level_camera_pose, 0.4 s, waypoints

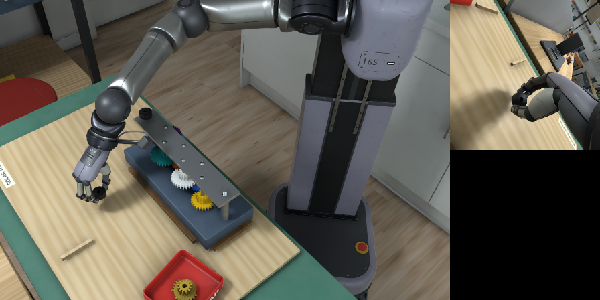R -271 819 626, 0 100 1, -59 0 -80, 22, tips 12 20 104, 21 55 105, 5 55 105, -9 34 51. Base. Camera 1730, 0 74 68, 100 -1 0
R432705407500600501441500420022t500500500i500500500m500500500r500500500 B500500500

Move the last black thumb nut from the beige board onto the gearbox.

R450694402500600500492500400006t503528490i498486495m499487494r500501497
